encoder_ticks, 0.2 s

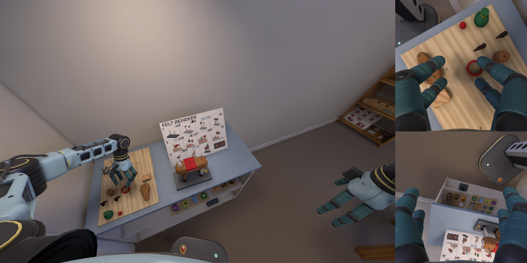R joints 121 108 -115 136 -92 100 75, 302 -380 377, 0 1 -100, -71 71 1, 112, tips 19 -66 131, 19 66 131, -19 66 131, -19 -66 131. L joints 48 61 -80 75 83 -87 -76, 345 421 132, -47 1 -88, 1 100 1, 43, tips 19 29 131, 19 -30 131, -19 -29 131, -19 30 131. Torso joints 859. Base. Camera 131 12 799, 67 10 -73, 14 -99 0
3424,3274,743,3590,997,3183,2898,112,19,-66,131,19,66,131,-19,66,131,-19,-66,131,2599,2744,1139,2903,2998,1064,1179,43,19,29,131,19,-30,131,-19,-29,131,-19,30,131,859,0,0,2048

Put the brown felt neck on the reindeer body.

3424,3274,743,3591,997,3183,2898,112,19,-66,131,19,66,131,-19,66,131,-19,-66,131,2585,2754,1084,2880,2878,1088,939,44,19,29,131,19,-29,131,-19,-29,131,-19,30,131,859,0,0,2048
